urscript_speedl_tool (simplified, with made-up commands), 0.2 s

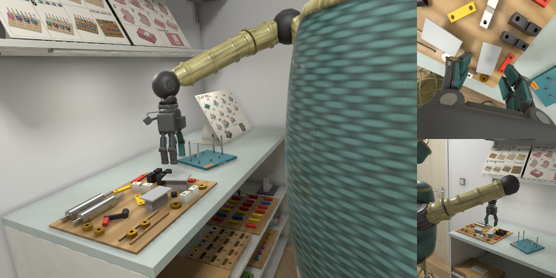R -135 269 884, 0 100 -1, 23 1 97, 69. Base. Camera 395, -2 24 97, 100 7 0

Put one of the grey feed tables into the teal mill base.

speedl(in_tool([0.003, 0.016, 0.068, 0.00, 0.00, -0.06]), a=5)
rq_move(98)
set_base([0.000, 0.000, 0.00])
